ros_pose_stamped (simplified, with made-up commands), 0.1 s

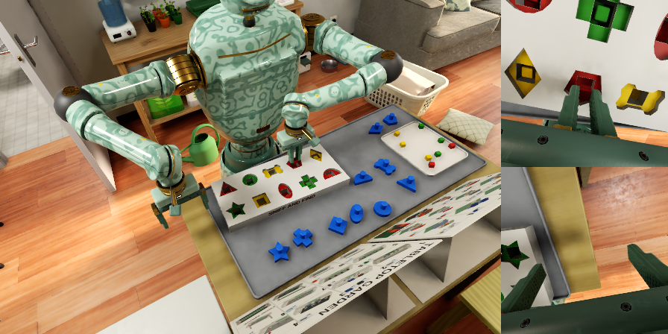R 439 -399 122, 0 0 -100, 1 -100 0, 110. L 372 4 64, 0 0 -100, -9 -100 0, 15. Base. Camera 959 -399 789, -63 26 -73, 46 88 -9
right_pose: {position: {x: 0.4394, y: -0.3991, z: 0.1215}, orientation: {x: 1.000, y: 0.006, z: 0.000, w: 0.001}}
right_gripper: {position: 0.1100}
left_pose: {position: {x: 0.3724, y: 0.0045, z: 0.0643}, orientation: {x: 0.999, y: -0.045, z: -0.002, w: 0.001}}
left_gripper: {position: 0.0153}
base: {forward: 0.0000, left: 0.0000, turn_left: 0.000}

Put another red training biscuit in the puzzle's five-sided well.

right_pose: {position: {x: 0.4394, y: -0.3989, z: 0.1216}, orientation: {x: 1.000, y: 0.006, z: 0.000, w: 0.001}}
left_pose: {position: {x: 0.3729, y: 0.0043, z: 0.0518}, orientation: {x: 0.999, y: -0.045, z: -0.002, w: 0.001}}
left_gripper: {position: 0.0133}
